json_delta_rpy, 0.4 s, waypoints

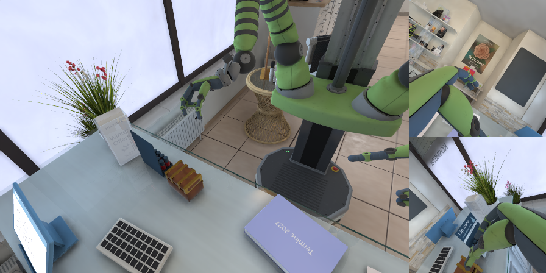R 649 -350 1143, 86 14 -49, 14 -99 -2, 27, tips 16 8 146, 15 65 144, 6 34 80. L 671 145 1182, 64 -73 -24, -75 -55 -36, 118, tips 15 27 141, 23 -110 144, 6 -110 144. Camera 1057 37 1554, -56 -47 -68, -57 81 -9

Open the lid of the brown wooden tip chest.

{"right": {"position": {"x": 31.8, "y": 37.9, "z": -69.3}, "rotation": {"roll": -1.1, "pitch": 4.2, "yaw": -2.5}, "grip": 0.16, "thumb": {"thumb_x": -1.1, "thumb_y": 7.1, "thumb_z": 0.9}, "index": {"index_x": 0.0, "index_y": -2.8, "index_z": -0.6}, "middle": {"middle_x": 0.5, "middle_y": -0.7, "middle_z": -1.5}}, "left": {"position": {"x": -0.3, "y": 0.0, "z": 0.0}, "rotation": {"roll": 0.0, "pitch": -0.1, "yaw": -0.1}}}
